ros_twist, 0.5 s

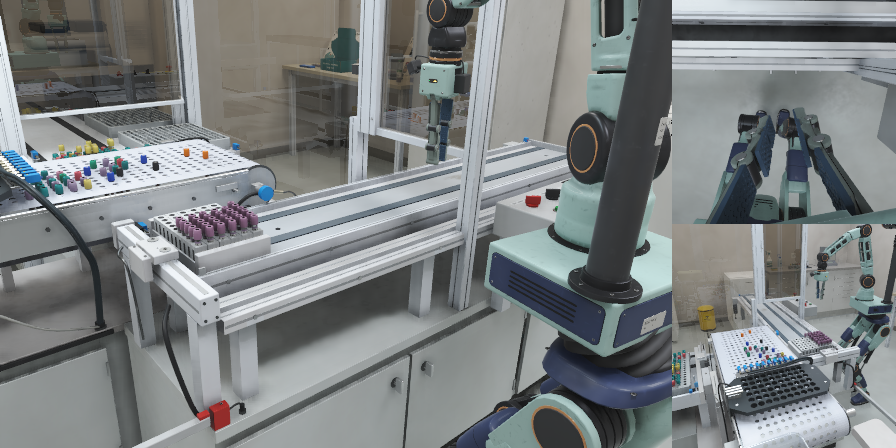R 418 9 176, 1 -1 -100, 42 -91 1, 26. Base. Camera -464 770 472, 80 -47 -37, -50 -87 2

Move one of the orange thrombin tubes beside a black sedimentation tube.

twist: {linear: {x: 0.000, y: 0.000, z: 0.000}, angular: {x: 0.00, y: 0.00, z: 0.00}}
gripper: {position: 0.026}
cmd_vel: {linear: {x: 0.083, y: 0.156}, angular: {z: 0.109}}
